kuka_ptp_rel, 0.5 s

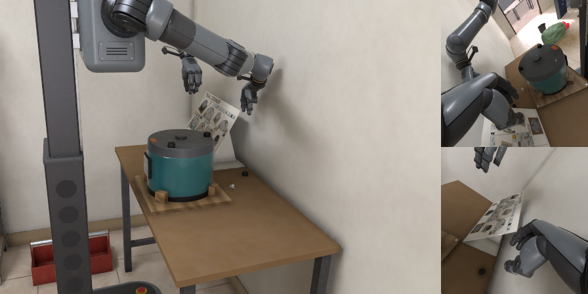R joints 63 14 -65 66 79 -51 -27, 597 138 292, 0 0 -100, 17 99 0, 34, tips 17 22 124, 26 72 125, 6 72 125, -13 41 67. L joints 57 105 -80 120 135 -45 -78, 410 330 343, 0 0 -100, -17 99 0, 29, tips 17 -24 123, 26 -70 125, 6 -69 124, -13 -40 67. Torso joints 837. Base. Camera -116 -1300 682, 36 87 -33, 93 -37 5

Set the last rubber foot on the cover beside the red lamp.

R: PTP_REL {A1 1.86, A2 -3.43, A3 1.97, A4 -7.38, A5 4.93, A6 -2.46, A7 -9.33}
R: GRIP(33.7)
L: PTP_REL {A1 0.00, A2 -0.06, A3 0.00, A4 -0.06, A5 -0.01, A6 -0.02, A7 0.01}
L: GRIP(29.2)
